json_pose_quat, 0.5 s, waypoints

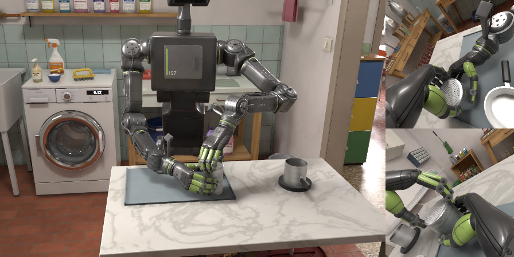R 529 111 63, -9 98 -19, 100 9 0, 66, tips 15 7 124, 21 88 126, 5 89 125, -13 88 122, -27 87 109. L 525 110 108, 0 2 -100, -69 72 2, 66, tips 16 -8 125, 22 -88 126, 3 -89 125, -13 -83 122, -28 -85 109. Base. Camera 1749 23 683, -94 1 -34, 1 100 2
{"right": {"position": [0.529, 0.111, 0.063], "rotation": [0.469, -0.520, -0.571, -0.428], "gripper": 0.066, "thumb": [0.015, 0.007, 0.124], "index": [0.021, 0.088, 0.126], "middle": [0.005, 0.089, 0.125], "ring": [-0.013, 0.088, 0.122], "little": [-0.027, 0.087, 0.109]}, "left": {"position": [0.525, 0.110, 0.108], "rotation": [0.004, -0.375, 0.927, 0.012], "gripper": 0.066, "thumb": [0.016, -0.008, 0.125], "index": [0.022, -0.088, 0.126], "middle": [0.003, -0.089, 0.125], "ring": [-0.013, -0.083, 0.122], "little": [-0.028, -0.085, 0.109]}, "base": [0.000, 0.000, 0.000]}

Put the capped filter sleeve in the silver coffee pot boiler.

{"right": {"rotation": [0.471, -0.521, -0.569, -0.428], "gripper": 0.051, "thumb": [0.016, 0.041, 0.118], "index": [0.021, 0.074, 0.126], "middle": [0.005, 0.076, 0.124], "ring": [-0.013, 0.083, 0.122]}, "left": {"position": [0.526, 0.116, 0.107], "rotation": [0.006, 0.085, 0.996, 0.008], "gripper": 0.051, "thumb": [0.016, -0.044, 0.118], "index": [0.021, -0.067, 0.124], "middle": [0.004, -0.075, 0.123], "ring": [-0.012, -0.080, 0.121]}}
